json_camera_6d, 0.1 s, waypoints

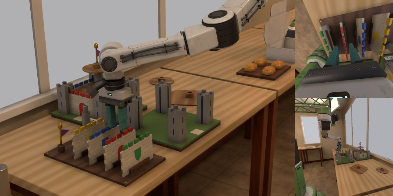R -94 82 1551, 5 94 33, -80 -15 57, 34. Base. Camera 771, -2 -93 -35
{"arm": {"position": [-0.094, 0.082, 1.551], "rotation": [-0.592, 0.296, -0.750, -0.804, -0.155, 0.574], "gripper": 0.034}, "base": [0.000, 0.000, 0.000]}

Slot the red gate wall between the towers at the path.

{"arm": {"position": [-0.091, 0.091, 1.558], "rotation": [-0.592, 0.295, -0.750, -0.804, -0.155, 0.574], "gripper": 0.034}, "base": [0.000, 0.000, 0.000]}
